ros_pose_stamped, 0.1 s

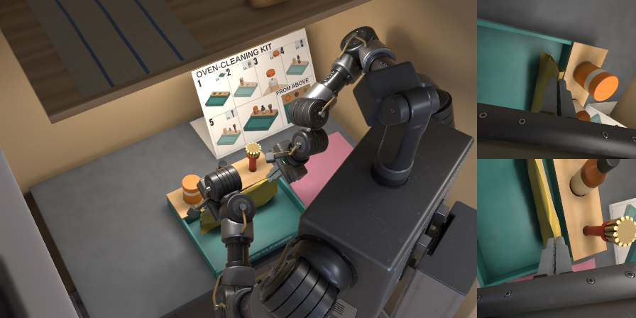R 423 -222 950, 43 14 -89, 86 -36 36, 2. L 504 -29 948, 34 -11 -93, 86 -36 36, 2. Base. Camera -112 699 2306, 37 -52 -77, -81 -59 1
right_pose: {position: {x: 0.4228, y: -0.2222, z: 0.9504}, orientation: {x: 0.793, y: 0.562, z: 0.224, w: 0.068}}
right_gripper: {position: 0.0019}
left_pose: {position: {x: 0.5041, y: -0.0288, z: 0.9478}, orientation: {x: 0.817, y: 0.546, z: 0.114, w: 0.146}}
left_gripper: {position: 0.0022}
base: {forward: 0.0000, left: 0.0000, turn_left: 0.000}

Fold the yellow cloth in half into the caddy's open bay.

right_pose: {position: {x: 0.4059, y: -0.2146, z: 0.9309}, orientation: {x: 0.793, y: 0.562, z: 0.226, w: 0.068}}
right_gripper: {position: 0.0000}
left_pose: {position: {x: 0.4875, y: -0.0213, z: 0.9286}, orientation: {x: 0.817, y: 0.545, z: 0.115, w: 0.147}}
left_gripper: {position: 0.0000}
